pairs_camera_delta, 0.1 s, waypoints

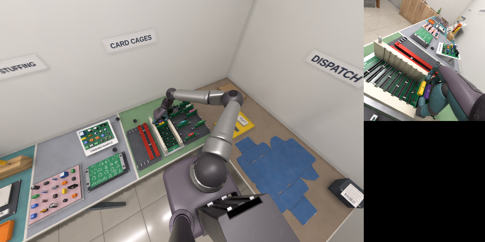R -147 11 877, 3 58 81, -88 40 -26, 31, tips 15 15 107, 17 77 107, 6 44 63, -10 43 56, -22 41 51. Base. Camera 824, 0 -55 -84

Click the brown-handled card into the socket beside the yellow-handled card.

position x=+56 y=-66 z=+14 rotation rx=+0.4 ry=-0.4 rz=-0.3 grip=-1 thumb thumb_x=+0 thumb_y=+1 thumb_z=-1 index index_x=-1 index_y=+1 index_z=+0 middle middle_x=+0 middle_y=-1 middle_z=+11 ring ring_x=+0 ring_y=-2 ring_z=+8 little little_x=+0 little_y=-2 little_z=+5 | base forward=+0 left=+0 turn_left=+0.0
